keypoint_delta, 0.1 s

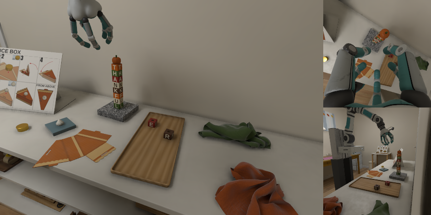R -232 72 657, 16 90 41, 74 17 -65, 60, tips 0 -38 146, 36 -12 147, 23 30 147, -22 30 147, -36 -12 147. Base. Camera 431, 3 45 89, 100 -7 0

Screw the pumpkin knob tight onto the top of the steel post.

done
